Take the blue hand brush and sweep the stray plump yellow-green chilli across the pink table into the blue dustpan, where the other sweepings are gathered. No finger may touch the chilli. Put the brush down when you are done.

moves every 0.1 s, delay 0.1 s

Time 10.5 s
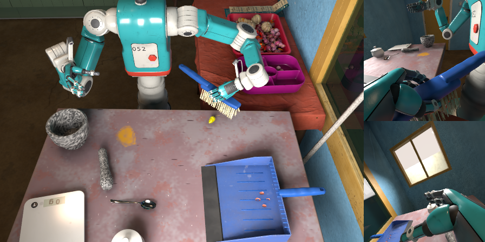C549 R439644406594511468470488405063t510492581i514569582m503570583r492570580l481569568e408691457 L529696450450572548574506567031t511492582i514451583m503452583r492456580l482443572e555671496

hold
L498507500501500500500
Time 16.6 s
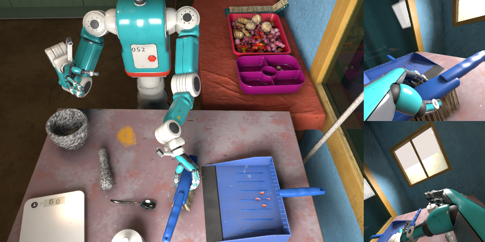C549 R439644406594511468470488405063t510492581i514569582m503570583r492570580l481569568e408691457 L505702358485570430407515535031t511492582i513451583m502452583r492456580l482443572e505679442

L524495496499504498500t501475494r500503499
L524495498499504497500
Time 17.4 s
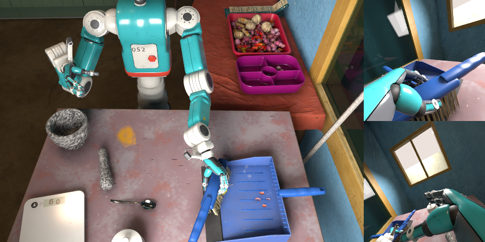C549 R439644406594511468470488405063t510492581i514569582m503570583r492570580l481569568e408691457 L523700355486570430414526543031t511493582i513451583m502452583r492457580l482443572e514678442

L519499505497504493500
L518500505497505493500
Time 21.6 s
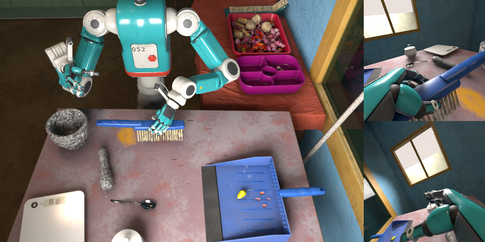C549 R439644406594511468470488405063t510492581i514569582m503570583r492570580l481569568e408691457 L475698412430572495503510599031t510493582i513452583m502452583r491456580l482443572e539688467

L499509502
hold
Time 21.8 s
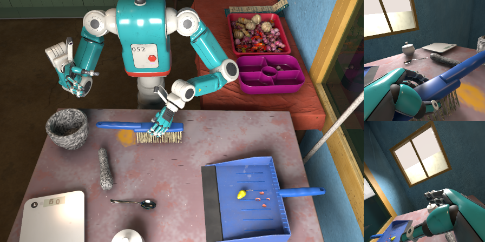C549 R439644406594511468470488405063t510492581i514569582m503570583r492570580l481569568e408691457 L474701412430572496504510599031t510493582i513452583m502452583r491456580l482443572e538689468

hold
hold
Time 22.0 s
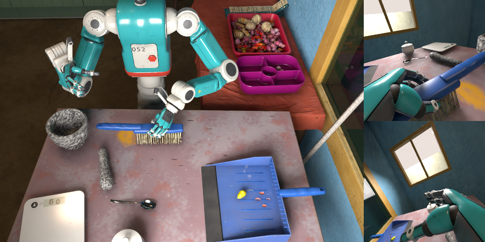C549 R439644406594511468470488405063t510492581i514569582m503570583r492570580l481569568e408691457 L474702412430572496504510599031t510493582i513452583m502452583r491457580l482443572e538690468

Lt501487499i500507499m500504499r500501500
Lt500499500i500501500m500501500r500501500
L500499501t500502500i500498500m500498500r500498500l500498500
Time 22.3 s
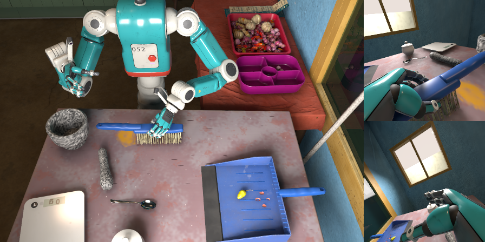C549 R439644406594511468470488405063t510492581i514569582m503570583r492570580l481569568e408691457 L474702412430572496504510599032t510493582i513451583m502452583r491456580l482443572e538689468

Lt500503500i500496500m500495500r500495500l500496499
L500499501t500508500i500488500m500488500r500487500l500491497
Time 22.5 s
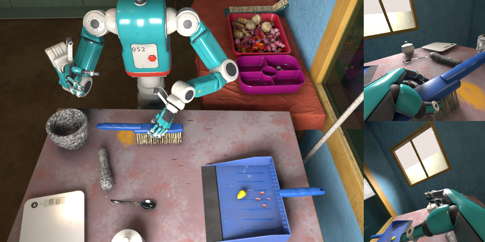C549 R439644406594511468470488405063t510492581i514569582m503570583r492570580l481569568e408691457 L474702412430572496504510599035t510495582i513450583m502451583r491456580l482442572e538689468

Lt500515498i500482499m500480500r500478500l499491496
L500499501t500512499l500492496
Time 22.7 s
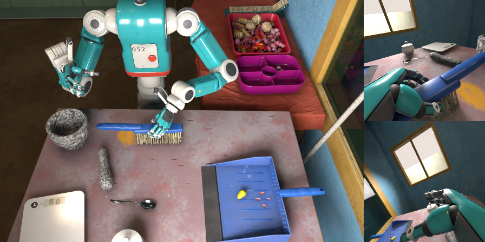C549 R439644406594511468470488405063t510492581i514569582m503570583r492570580l481569568e408691457 L474702412430572496504510599047t510500582i514443583m502444583r491448581l482438571e538689468

L501497501t500506499i500491498r501488499
L502492501i500497499r500494499
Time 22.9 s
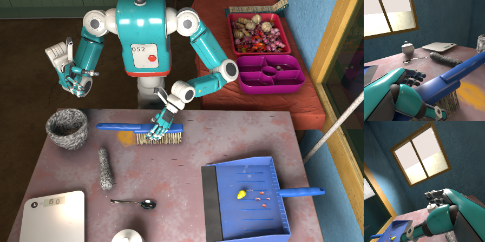C549 R439644406594511468470488405063t510492581i514569582m503570583r492570580l481569568e408691457 L474702412430572496504510599064t510508581i514434583m502433583r491436581l481433569e538689468

L503486501
L504480502r500498500
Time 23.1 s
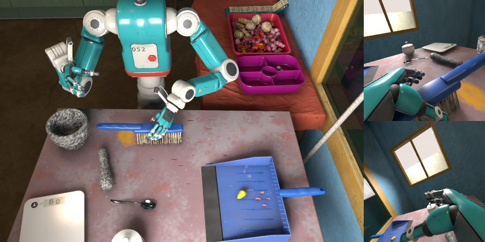C549 R439644406594511468470488405063t510492581i514569582m503570583r492570580l481569568e408691457 L475701412430572496504510599064t510509581i514431582m502430583r492432580l482433568e539689468

L506476502
L507473502
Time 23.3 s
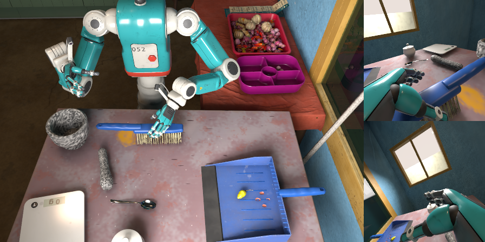C549 R439644406594511468470488405063t510492581i514569582m503570583r492570580l481569568e408691457 L475697412430572496504510599064t510508581i514431582m502430583r491430580l482433568e540687467

L508472501
L509471501
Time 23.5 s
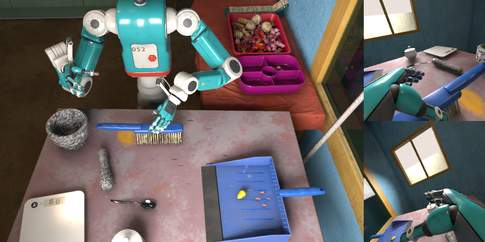C549 R439644406594511468470488405063t510492581i514569582m503570583r492570580l481569568e408691457 L477691412430572496504510599064t510508581i514431582m502430583r492430580l482433568e541685465

L509470502
L507476502
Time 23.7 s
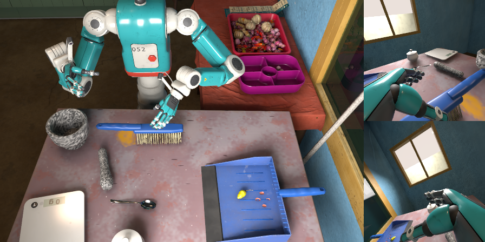C549 R439644406594511468470488405063t510492581i514569582m503570583r492570580l481569568e408691457 L479685412431572496504510599064t510508581i514431582m502430583r492430580l482433568e543682464

L505483502
L502491502
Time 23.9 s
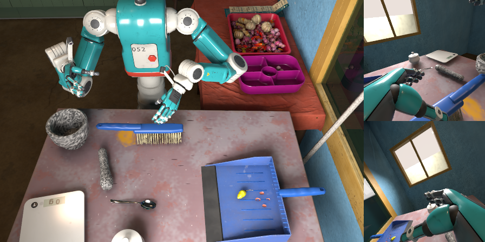C549 R439644406594511468470488405063t510492581i514569582m503570583r492570580l481569568e408691457 L481680413431572496504510599064t510508581i514431582m502430583r492430580l482433568e544679463

hold
hold
